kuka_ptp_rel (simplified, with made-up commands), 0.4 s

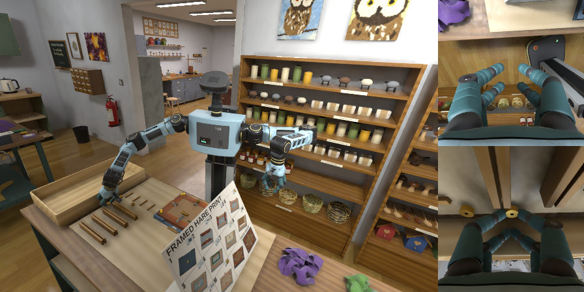R joints 53 54 -62 79 -134 101 -145, 489 -465 38, -12 -48 -87, 96 -26 1, 15, tips 18 -14 131, 19 17 131, -19 6 130, -19 -6 130. L joints 67 101 -56 132 -79 96 -76, 321 371 212, 0 0 -100, -32 -95 0, 21, tips 18 19 131, 19 -19 131, -19 -19 131, -19 19 131. Torso joints 723. Base. Camera 1159 336 787, -87 -25 -42, -29 96 4

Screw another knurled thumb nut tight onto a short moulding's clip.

R: PTP_REL {A1 3.38, A2 0.95, A3 -0.05, A4 8.03, A5 3.45, A6 8.25, A7 5.55}
R: GRIP(0.3)
R: SET_thumb({thumb_x 0.0, thumb_y 1.7, thumb_z -0.6})
R: SET_index({index_x 0.0, index_y -2.9, index_z -1.0})
R: SET_middle({middle_x 0.0, middle_y -2.4, middle_z -1.5})
R: SET_ring({ring_x 0.0, ring_y 2.4, ring_z -1.5})
L: PTP_REL {A1 -0.03, A2 0.02, A3 -0.04, A4 -0.01, A5 -0.03, A6 -0.06, A7 -0.04}
L: GRIP(21.2)
